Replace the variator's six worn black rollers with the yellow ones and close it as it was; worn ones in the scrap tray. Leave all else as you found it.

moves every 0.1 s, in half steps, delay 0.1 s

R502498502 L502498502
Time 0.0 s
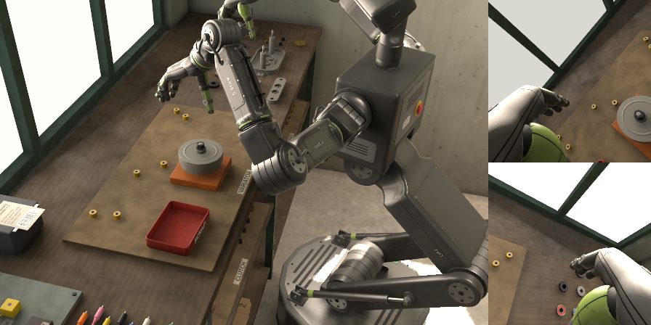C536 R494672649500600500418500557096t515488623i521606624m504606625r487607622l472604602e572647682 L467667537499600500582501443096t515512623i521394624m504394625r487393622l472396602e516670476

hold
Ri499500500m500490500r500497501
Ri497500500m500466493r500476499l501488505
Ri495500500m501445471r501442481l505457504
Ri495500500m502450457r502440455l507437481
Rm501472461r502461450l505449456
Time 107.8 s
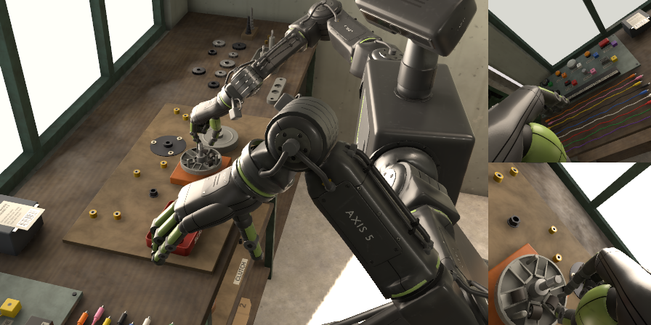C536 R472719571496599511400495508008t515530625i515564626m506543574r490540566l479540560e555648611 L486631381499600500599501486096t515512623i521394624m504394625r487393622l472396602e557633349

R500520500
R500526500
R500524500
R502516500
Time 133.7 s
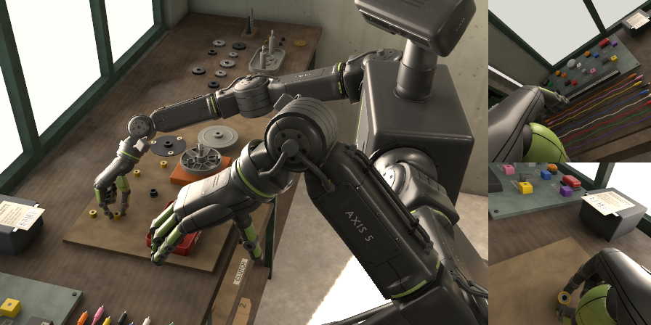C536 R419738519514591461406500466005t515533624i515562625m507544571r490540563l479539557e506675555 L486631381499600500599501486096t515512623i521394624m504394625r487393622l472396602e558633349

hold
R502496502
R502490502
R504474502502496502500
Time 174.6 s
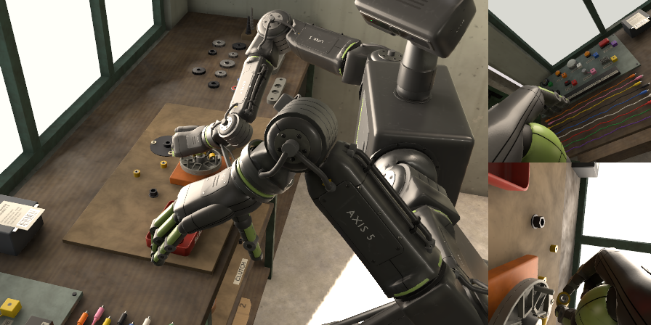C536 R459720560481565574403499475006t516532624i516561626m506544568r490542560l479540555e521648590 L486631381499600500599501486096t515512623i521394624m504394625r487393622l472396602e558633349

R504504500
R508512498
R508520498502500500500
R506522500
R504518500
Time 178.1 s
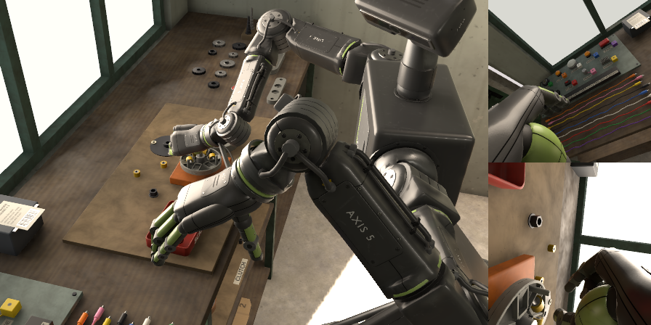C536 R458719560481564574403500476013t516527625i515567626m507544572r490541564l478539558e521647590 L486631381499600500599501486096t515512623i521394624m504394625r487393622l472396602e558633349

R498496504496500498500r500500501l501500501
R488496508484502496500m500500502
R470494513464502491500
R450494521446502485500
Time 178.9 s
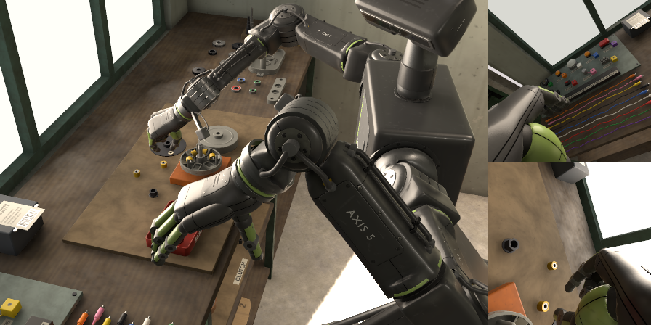C536 R442719564497597524402502479013t516527625i515567626m507543574r490541566l479539559e529649597 L486631381499600500599501486096t515512623i521394624m504394625r487393622l472396602e558633349

R442522519440504491500e488580482
R452530513448502493500e477578468
R460534511452502491500e467566453
R466534505458502493500
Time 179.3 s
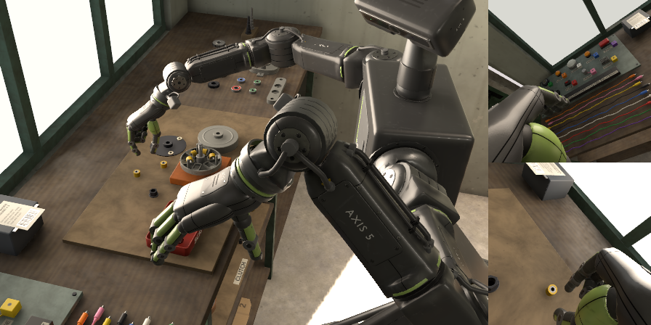C536 R431724566504599484402501481013t516527625i515567626m507543574r490541566l479539559e526662593 L486631381499600500599501486096t515512623i521394624m504394625r487393622l472396602e558633349

R474532499466502495500
R486526498478502496500
hold
R502500502498500502500
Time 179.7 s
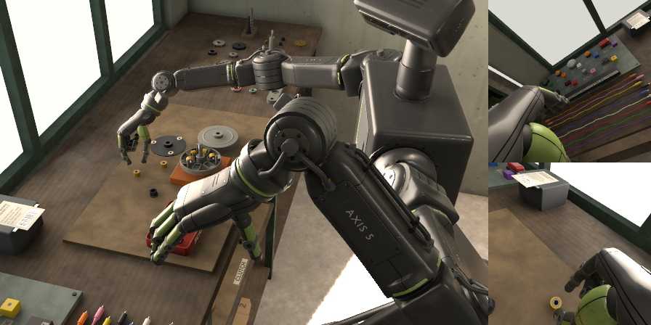C536 R425731565508591459402501482013t516527625i515567626m507543574r490541566l479539559e517671581 L486631381499600500599501486096t515512623i521394624m504394625r487393622l472396602e558633349

hold
hold
R502508500
R502518498
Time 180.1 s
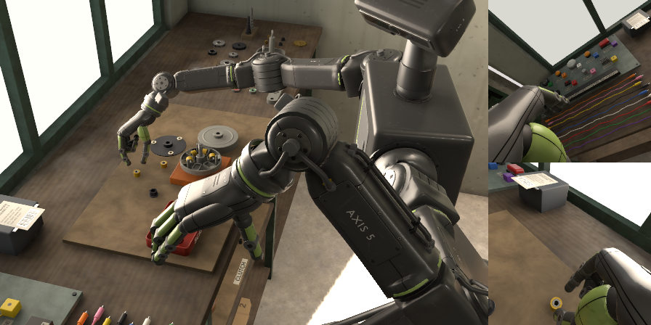C536 R425731565507591459402500482013t516527625i515567626m507543574r490541566l479539559e517672580 L486631381499600500599501486096t515512623i521394624m504394625r487393622l472396602e558633349

R504526492
R504528490
R504522494
R504514496
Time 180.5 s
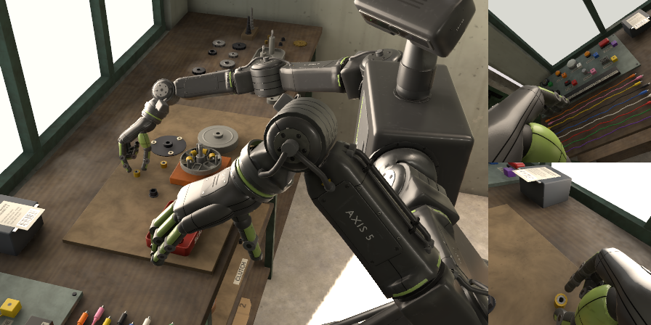C536 R425736564507591459402500482013t516527625i515567626m507543574r490541566l479539559e516675578 L486631381499600500599501486096t515512623i521394624m504394625r487393622l472396602e558633349

hold
Rt499500500
Rt499506500i500494500
R502502500t500505499i501494499m500500499
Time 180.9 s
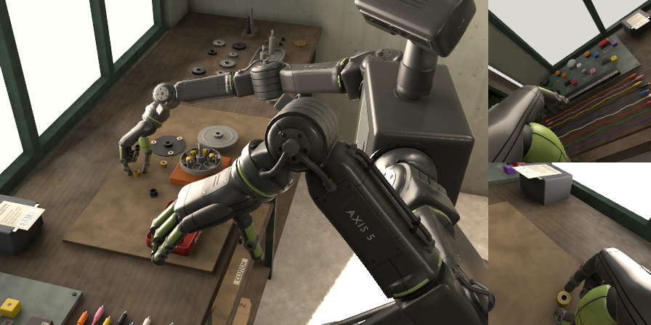C536 R425738563507591459402500482013t515527625i515567626m507543574r490541566l479539559e516676577 L486631381499600500599501486096t515512623i521394624m504394625r487393622l472396602e558633349

Rt500509498i501490498m500500497r500500497l500500497
Rt500509498i501492498
Rm500500497r500500497
Rm500500497r500500497l501501498
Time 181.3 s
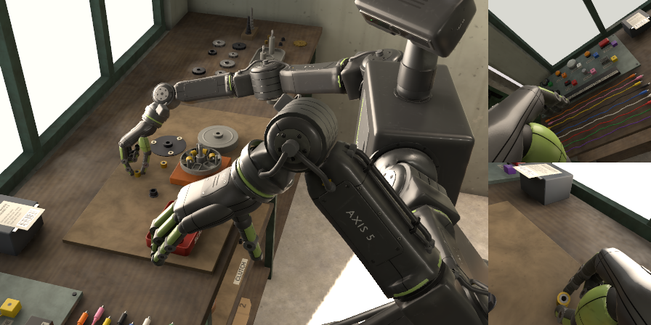C536 R425738563507591459402500482005t516531624i516560625m507544572r490541563l479540557e516676577 L486631381499600500599501486096t515512623i521394624m504394625r487393622l472396602e558633349

Ri501494498m500500497l501501498
R502500500t500508498m500500497r500500497l501501498
R502494500t500506499i501495499m500500497l500500498
R504484500502498500500t500507498m500500497r500501498
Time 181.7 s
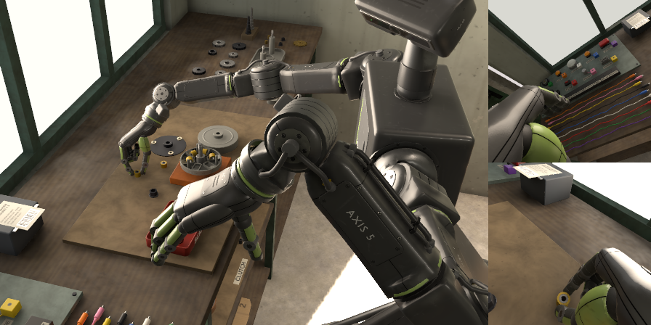C536 R425738563507591459402500482005t516532624i516560625m507544568r490541560l479541554e516675577 L486631381499600500599501486096t515512623i521394624m504394625r487393622l472396602e558633349

R506460500508494502500t500506498l500500499
R510442498514488504500t500504499i501496499
R518438494520482506500m500500501r500500501l500500501
R526440489524476507500t500503500i500497499
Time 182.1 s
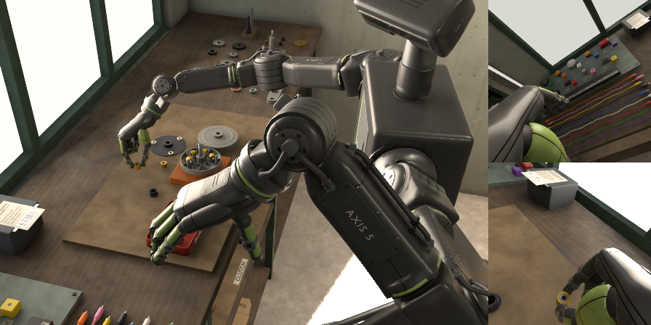C536 R426729563508594467403500476005t515532624i516561626m507544566r490541559l479541553e519672583 L486631381499600500599501486096t515512623i521394624m504394625r487393622l472396602e558633349

R532450489526476509500t500502499m499500503r500500502l500499502e525456541
R536458489526476511500r500500502l501499502
R538466487526476511500t500502499i500498499m500500503r500500502
R538472485524474511500t500504499i500496499m500500502r500500502l501500502
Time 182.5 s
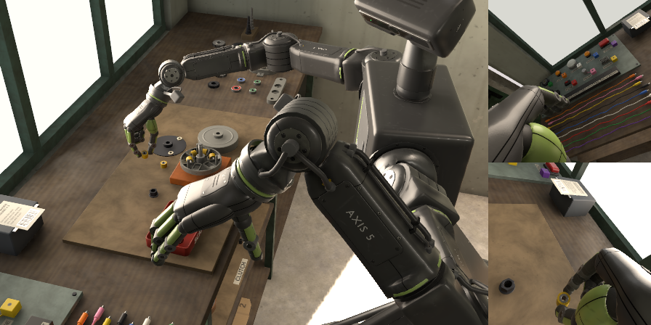C536 R433719561505599488409499459006t515532624i516561626m506544569r490541561l479540555e524663592 L486631381499600500599501486096t515512623i521394624m504394625r487393622l472396602e558633349

R540476485524474513500t501507499i501494498m500500501r499500500l500501500
R542480487524476515500i501493498m500500498r500501498l500501498
R544484487522476516500m500500497r500500497
R544488489520476516500t501505499i501494499m500500497r500501497l500500498
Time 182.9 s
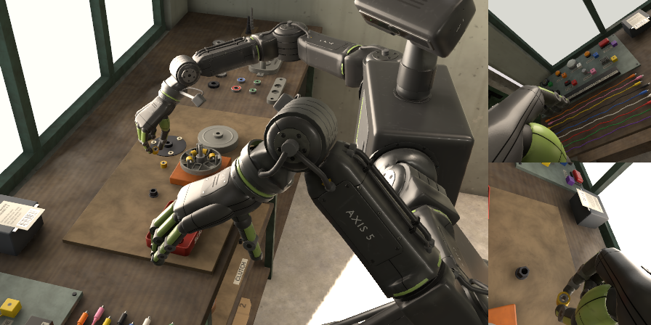C536 R441715558494600507418499442005t516532625i516561625m506544569r490541561l479540555e531658598 L486631381499600500599501486096t515512623i521394624m504394625r487393622l472396602e558633349

R544490489520476518500t500504499i500496499
R544492489520474520500r499500500
R544494489520474520500r500500501l501500501
R544496489518476522500t500503499i500497499m500500501
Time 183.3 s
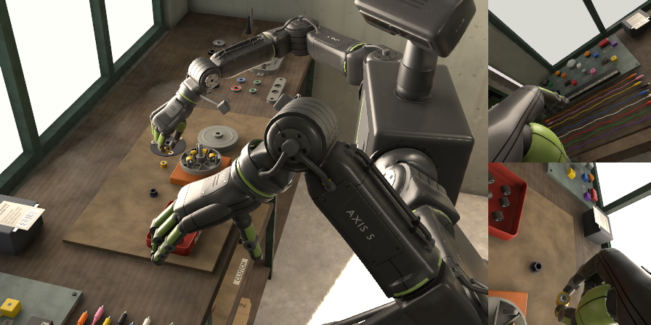C536 R450713556478595520431499428005t516532625i515561625m506544567r490542559l478540554e539656604 L486631381499600500599501486096t515512623i521394624m504394625r487393622l472396602e558633349

R544500491516476522500i500498499m500500502r500500502
R544504491516476522500t500502499m500500503r500499502l500500502e540498519
R544506493515476524500t500503499r500499502l500499502
R542508493515476524500t501504499i501495499m500500501l500500501
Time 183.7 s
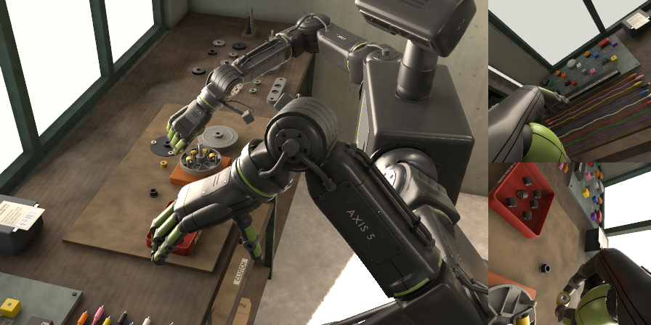C536 R458713554458586527445499416006t516532624i515561625m507544569r490541561l479540556e547656608 L486631381499600500599501486096t515512623i521394624m504394625r487393622l472396602e558633349

R540514495513476524500m500500499r500500499
R536516497511476526500l500500499
R532520501511476526500
R528522503509478524500
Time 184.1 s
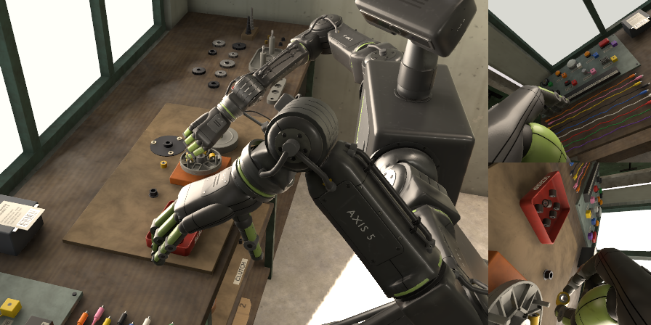C536 R465716553437574525462499408005t516532624i516561625m507544569r490541561l478540556e557658611 L486631381499600500599501486096t515512623i521394624m504394625r487393622l472396602e558633349

R518518504506484518500
R510514504504490510500
R504506504502494506500
R502502502500498502500
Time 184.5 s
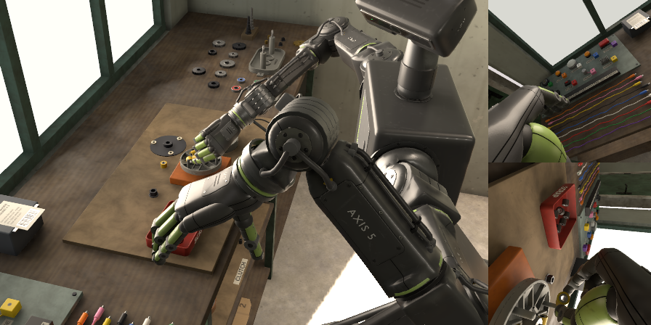C536 R468720554427565521472499404005t516532624i516561625m507544569r490541561l478540555e563660612 L486631381499600500599501486096t515512623i521394624m504394625r487393622l472396602e558633349

hold
R500498500
hold
R500504502
R502512502
R504520502502500500500
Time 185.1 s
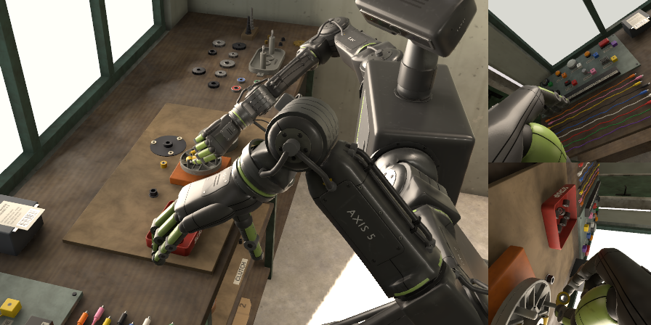C536 R468720554426565521472499404005t516532624i516561625m507544569r490541561l478540555e564661612 L486631381499600500599501486096t515512623i521394624m504394625r487393622l472396602e558633349

R504524500
R502518500
R500508502
R496504502
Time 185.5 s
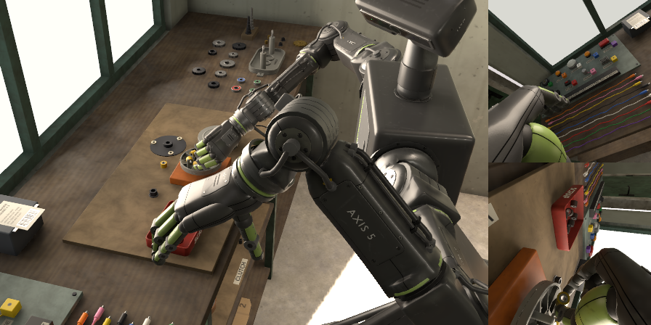C536 R469725554427564521472500404005t516532624i516561625m507544569r490541561l478540555e563663612 L486631381499600500599501486096t515512623i521394624m504394625r487393622l472396602e558633349

R494500502
R494498502
R494498502t500503499i500497499
Rt500501500i500499500
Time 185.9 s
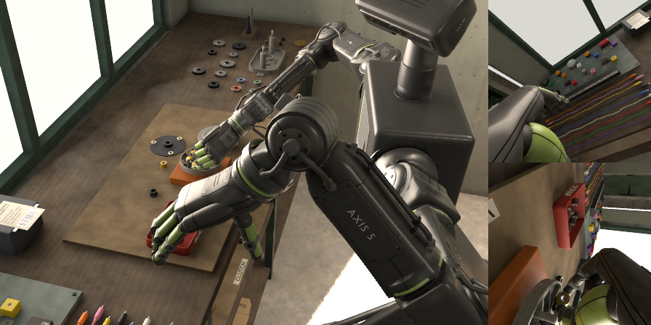C536 R468725554427564521472500404005t516532624i516561625m507544569r490541561l478540555e563664612 L486631381499600500599501486096t515512623i521394624m504394625r487393622l472396602e558633349

R500498500t500499500i500501500
Rt500497500i500504500
R500500500t500496500i500505500
R500500500
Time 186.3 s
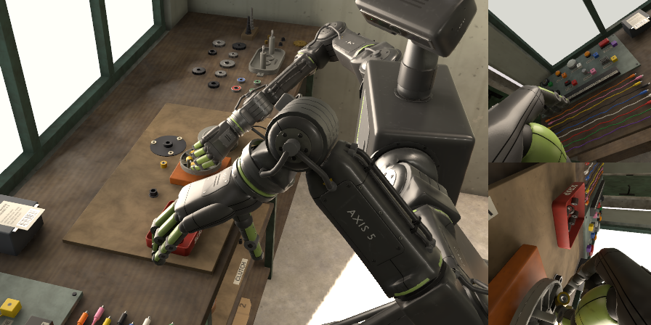C536 R467725554427564521472500404008t516530624i516562625m507544569r490541561l478540555e562664612 L486631381499600500599501486096t515512623i521394624m504394625r487393622l472396602e558633349

Rm500500502r500500502l500500501
Rl500500502
Rm500500502
Rm500500502r500500502
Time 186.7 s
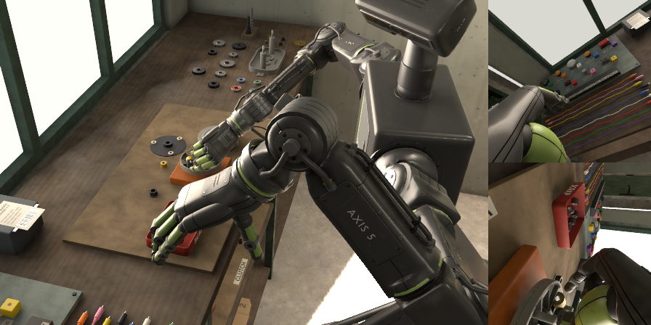C536 R467725554427564521472500404012t516527624i516566626m507543570r490541562l478540557e562664612 L486631381499600500599501486096t515512623i521394624m504394625r487393622l472396602e558633349

hold
R500498500
hold
hold
Rt499500500i499500500m500500501r500500501l501500501
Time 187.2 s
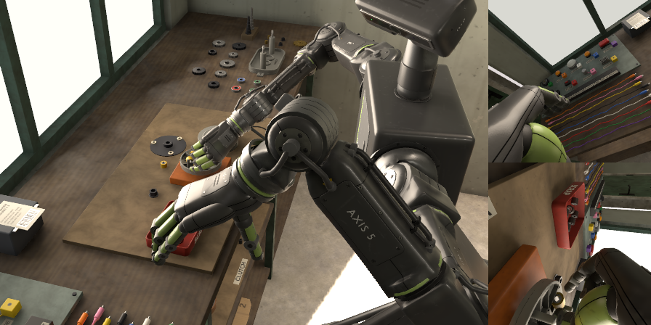C536 R467725554427564521472500404013t516527624i516566626m507543572r490541564l478540557e562664611 L486631381499600500599501486096t515512623i521394624m504394625r487393622l472396602e558633349

Rm500500502
Rr500500502
Rl500500501
hold
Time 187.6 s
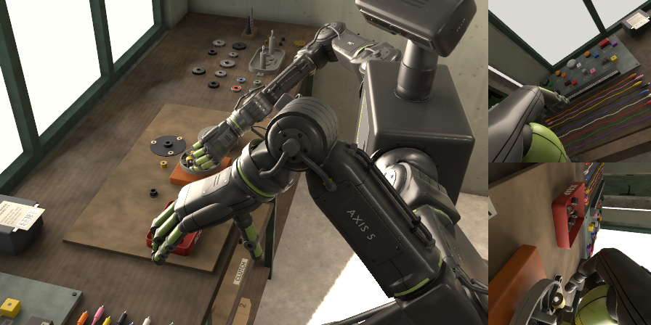C536 R467725554427564521472500404013t515527624i515567626m507543574r490541566l479540559e562664611 L486631381499600500599501486096t515512623i521394624m504394625r487393622l472396602e558633349

hold
R500494500l500499501
R500484500
R500474496
R498468492
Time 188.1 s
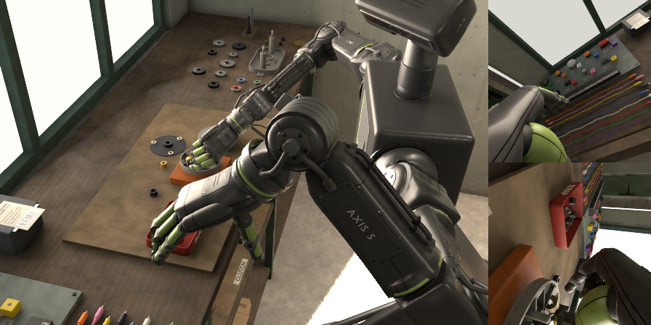C536 R467723554426564521472500404013t515527624i515567626m507543574r490541566l478539560e562663612 L486631381499600500599501486096t515512623i521394624m504394625r487393622l472396602e558633349

R498474492
R500482494
hold
hold
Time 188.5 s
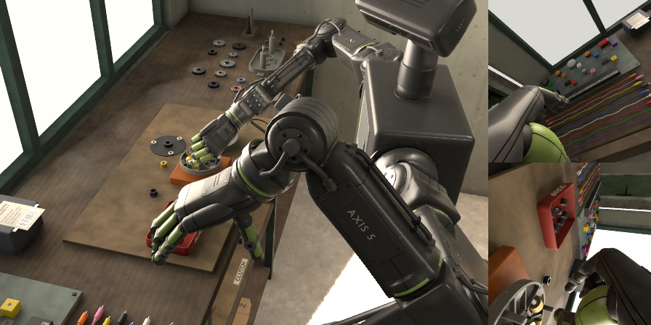C536 R467718552427564521472500404013t515527624i515567626m507543574r490541566l478539560e561661612 L486631381499600500599501486096t515512623i521394624m504394625r487393622l472396602e558633349

R500498502
R498494502498502496500
R492486504494510484500
R486478508489518472500
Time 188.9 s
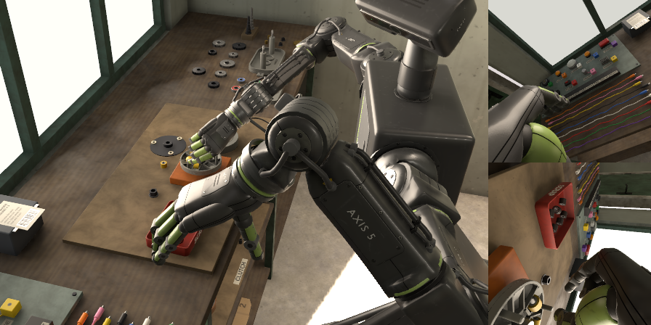C536 R466718552429567522471500404013t515527624i515567626m507543574r490541566l478539560e561660612 L486631381499600500599501486096t515512623i521394624m504394625r487393622l472396602e558633349

R478474516483526460500
R472472523479530452500e456458491
R465476531471534445500
R455482539465540441500
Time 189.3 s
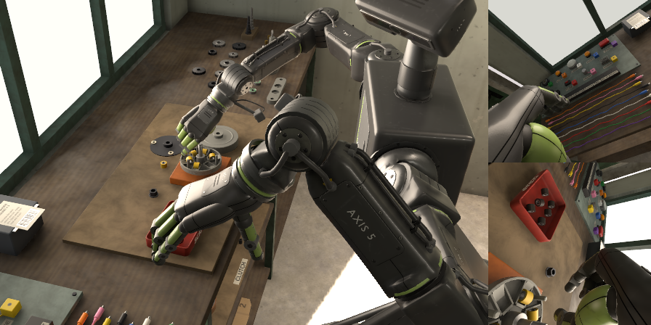C536 R462713556458588522452499412013t515527624i515567626m507543574r490541566l478539560e553653610 L486631381499600500599501486096t515512623i521394624m504394625r487393622l472396602e558633349

R447490545459542443500
R445498551455540447500
R449512551455536457500
R451524549461532465500
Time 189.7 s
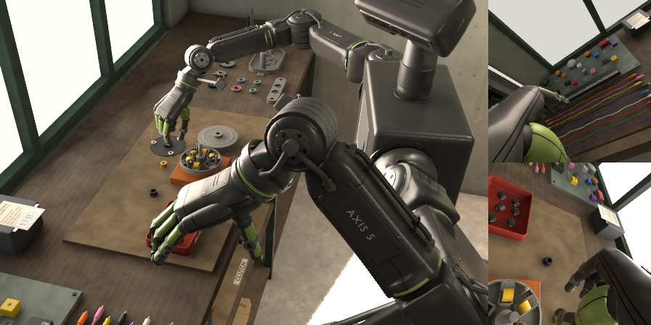C536 R452712565502600498428500430013t515527624i515567626m507543574r490541566l478539560e540652605 L486631381499600500599501486096t515512623i521394624m504394625r487393622l472396602e558633349

R457532547467528471500
R465540537474522479500
R475548529480516486500
R479552524484514490500
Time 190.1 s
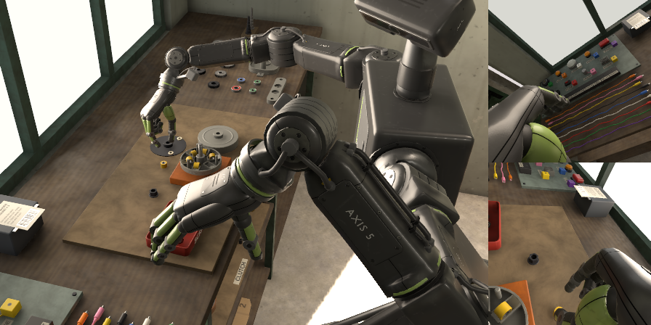C536 R443722573519593470416500445013t515527624i515567626m507543574r490541566l478539560e525663592 L486631381499600500599501486096t515512623i521394624m504394625r487393622l472396602e558633349

R484546516488510492500
R492540508494506496500
R498524504
R502508504
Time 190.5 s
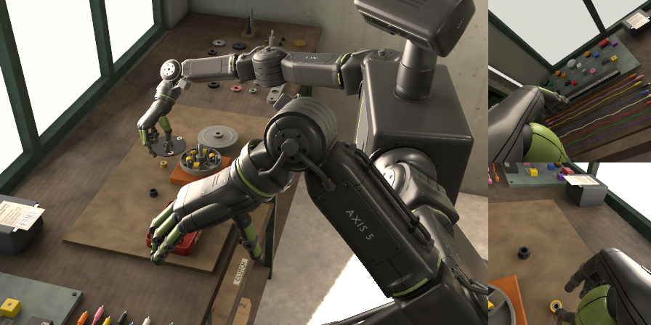C536 R441731575521590463414500450013t515527624i515567626m507543574r490541566l478539560e517669582 L486631381499600500599501486096t515512623i521394624m504394625r487393622l472396602e558633349

hold
hold
R504508500
R504516498
